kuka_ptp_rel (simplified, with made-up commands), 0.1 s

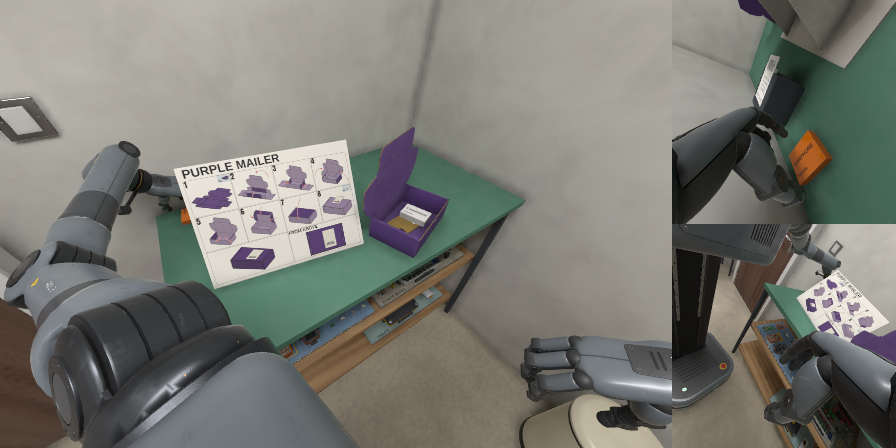R joints 35 60 -22 133 107 -87 -37, 390 -102 148, -1 -1 -100, -31 95 -1, 63, tips 16 7 124, 27 86 125, 6 87 125, -16 87 121. L joints -32 65 54 58 97 -68 -92, 212 856 54, 15 41 -90, -94 33 -1, 51, tips 17 0 123, 28 -92 125, 6 -44 75, -13 -40 67. Torso joints 631. Base. Head 45 42. Camera 109 59 543, 52 52 -67, 71 -71 0

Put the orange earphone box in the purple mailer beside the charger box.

R: PTP_REL {A1 0.07, A2 -0.05, A3 -0.07, A4 -0.04, A5 -0.03, A6 -0.01, A7 0.04}
R: GRIP(64.1)
L: PTP_REL {A1 1.33, A2 -0.44, A3 -1.10, A4 -1.26, A5 -0.30, A6 0.51, A7 -1.21}
